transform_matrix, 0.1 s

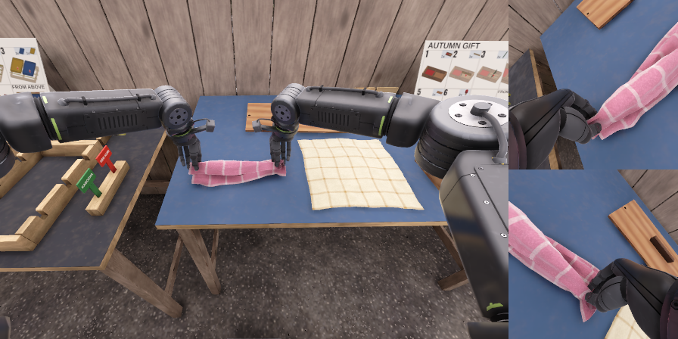R 579 -66 49, -41 -5 -91, 91 10 -41, 0, tips 13 37 103, 17 49 105, 3 48 105, -10 42 102, -23 44 92. L 557 167 55, -40 -5 -91, -91 -11 41, 1, tips 13 -36 102, 18 -50 104, 4 -51 104, -10 -47 102, -24 -48 92. Base. Head 0 46. Camera 135 0 483, 69 0 -72, 0 -100 0
right matrix: -0.111 0.906 -0.407 0.579 0.994 0.101 -0.045 -0.066 0.000 -0.410 -0.912 0.049; gripper: 0.000; thumb: 0.013 0.037 0.103; index: 0.017 0.049 0.105; middle: 0.003 0.048 0.105; ring: -0.010 0.042 0.102; little: -0.023 0.044 0.092
left matrix: 0.117 -0.907 -0.405 0.557 -0.993 -0.106 -0.048 0.167 0.001 0.407 -0.913 0.055; gripper: 0.001; thumb: 0.013 -0.036 0.102; index: 0.018 -0.050 0.104; middle: 0.004 -0.051 0.104; ring: -0.010 -0.047 0.102; little: -0.024 -0.048 0.092
base: 0.000 0.000 0.000
head: 0.000 0.800

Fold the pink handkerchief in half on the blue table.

right matrix: -0.111 0.916 -0.384 0.579 0.994 0.105 -0.038 -0.066 0.006 -0.386 -0.922 0.042; thumb: 0.015 0.048 0.098; index: 0.017 0.039 0.101; middle: 0.004 0.043 0.103; ring: -0.010 0.043 0.102
left matrix: 0.117 -0.917 -0.382 0.563 -0.993 -0.106 -0.049 0.167 0.004 0.385 -0.923 0.048; gripper: 0.000; thumb: 0.014 -0.046 0.098; index: 0.017 -0.042 0.102; middle: 0.004 -0.048 0.103; little: -0.023 -0.048 0.092
